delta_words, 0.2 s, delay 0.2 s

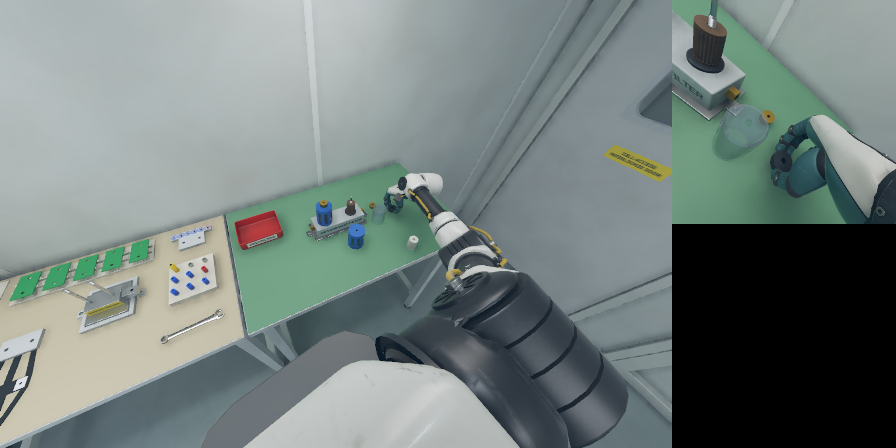R 230 672 645, 0 100 0, -50 0 87, 25, tips 14 27 124, 24 65 125, 6 68 125, -10 43 56, -22 42 51. Base. Head -34 50. Camera 701, 0 77 64, 100 0 0

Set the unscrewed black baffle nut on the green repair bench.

R left 1 down 15 near 1 tipaway 0 open 1t500498500i500501500m500501500r500500500l500500500 B500500500
